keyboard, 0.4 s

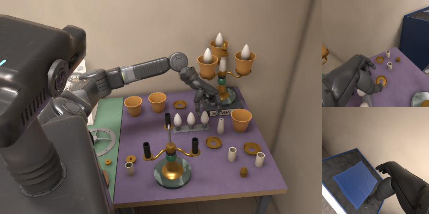R 308 301 -104, 0 100 0, 93 0 37, 96, tips 15 -12 123, 21 106 124, 4 106 125, -13 107 122, -28 104 102. L 126 647 757, 0 92 -39, -100 -1 -1, 32, tips 15 -14 124, 15 -79 125, 6 -43 74, -10 -40 66, -22 -39 60. Base. Camera 811, -5 62 78, 100 8 0

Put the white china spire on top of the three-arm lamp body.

L> d34 f23 w34 q16
